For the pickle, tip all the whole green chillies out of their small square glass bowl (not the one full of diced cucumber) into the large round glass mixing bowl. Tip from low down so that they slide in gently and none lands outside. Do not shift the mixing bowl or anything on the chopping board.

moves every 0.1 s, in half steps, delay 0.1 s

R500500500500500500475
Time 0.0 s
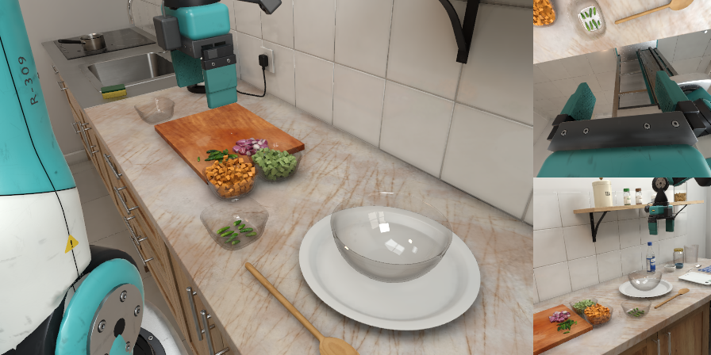C531 R481543386500600500553500415094e461469314

R503510505500500503500
R508526512499498507460
R514552523498496514476
R519580533500494521500
R522600536499492526500
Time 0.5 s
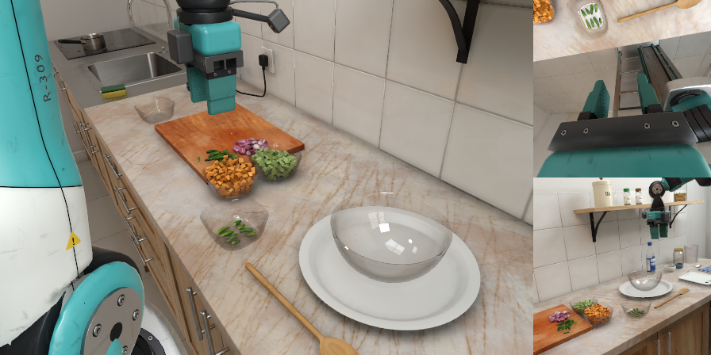C531 R483553391491600499555504416045e466471324

R519606533499492528500
R517608532499492528500
R517610529499492528500
R514608526499492528500
R511610523499492528500
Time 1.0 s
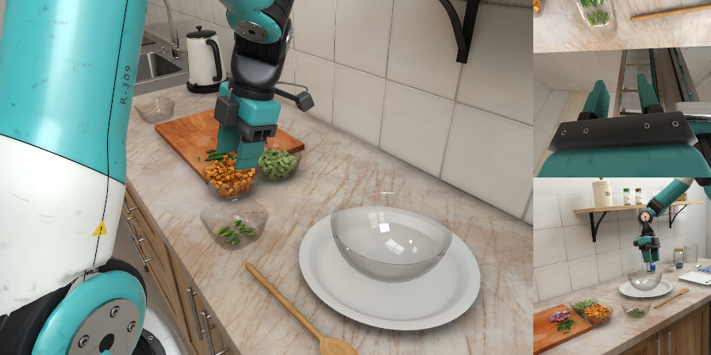C531 R488582399466594496558517420045e483483348

R511606521500492527500
R509604516500494524500
R508588512500494521500
R503560508499496516500
R503532505
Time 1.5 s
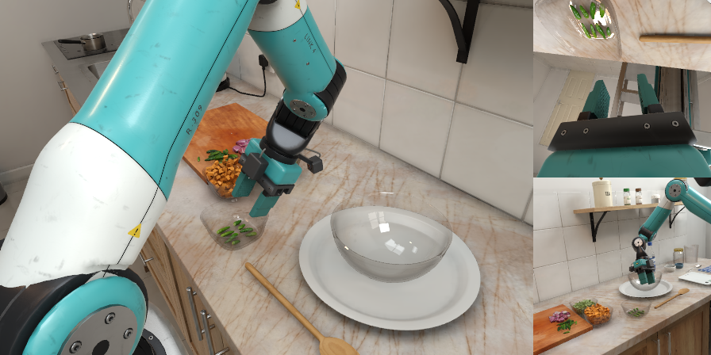C531 R490605403448585492558529424045e499503363

R500512503500500503500
hold
hold
R497520506
R496544513
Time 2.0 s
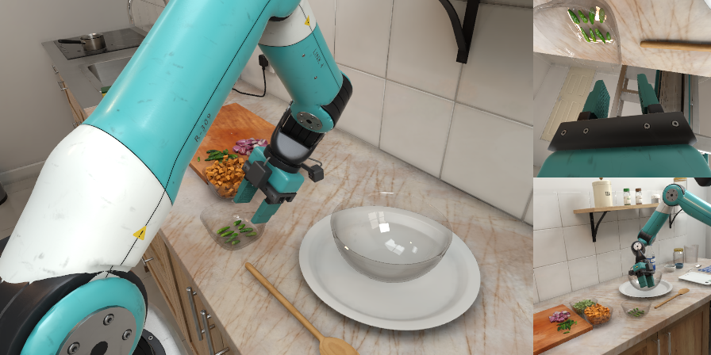C531 R490609404447584493557530424045e500505365

R494562519
R491566519
R490562518
R491550513
R495534509
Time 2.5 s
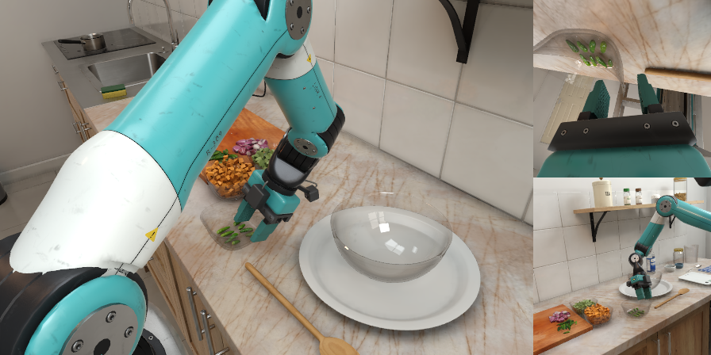C531 R488623408447584492557529424045e502517373

R497522506
hold
hold
hold
R500500500500500500460
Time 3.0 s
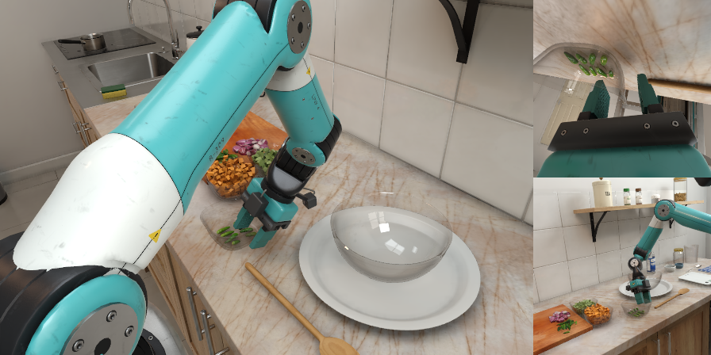C531 R487626408447584492557529424045e502520374

R500500500500500500460
R500500500500500500460
hold
hold
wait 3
R500490500
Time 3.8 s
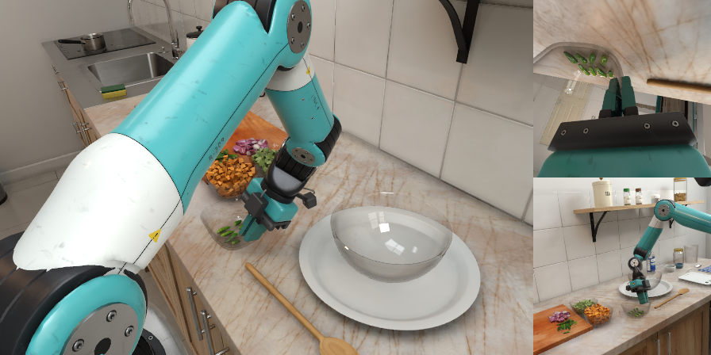C531 R487626408447584492558529424005e502520374

R503474500
R511446497
R525420490
R544410483
R561412480
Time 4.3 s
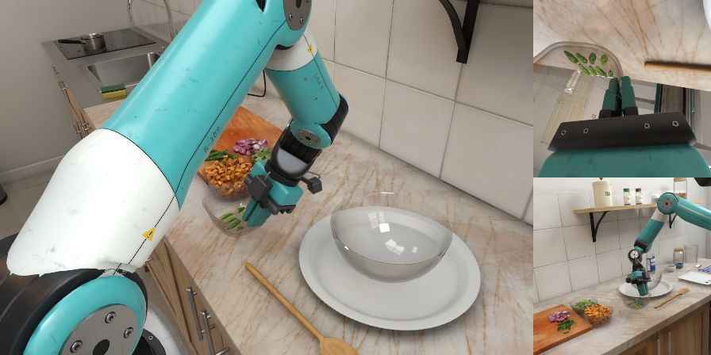C531 R494609406447585492557529423005e502510367

R576424474
R583436470
R592448467500500500500
R597454466500500497500
R600464466498500487500
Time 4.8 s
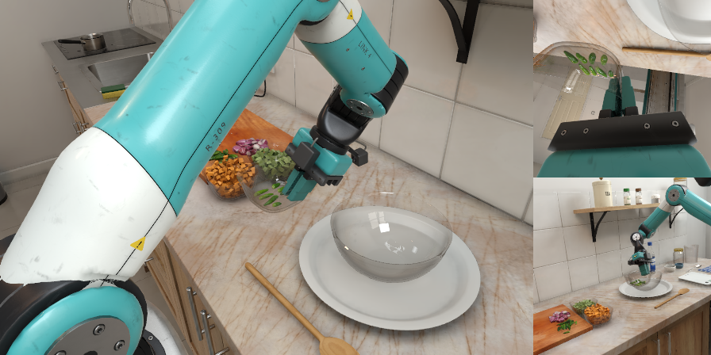C531 R514596399448585492558528423005e510504356

R603466463499500477500
R604470464497500468500
R603474466495500463500
R602478467495500461500
R601482465495500461500
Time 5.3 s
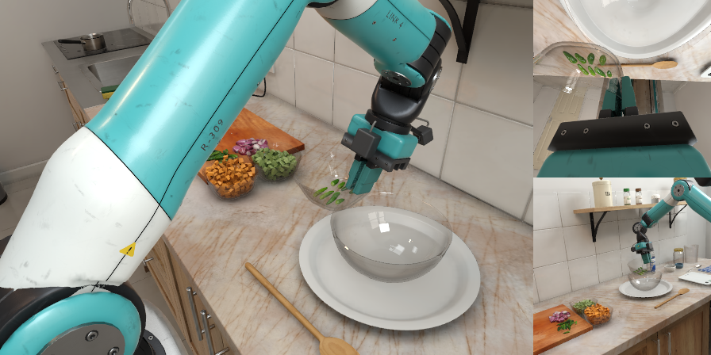C531 R541589389472595489562509422005e509498349

R601490465495498466500
R600494466496498472500
R576500474498500482500
R549502485
R524502492
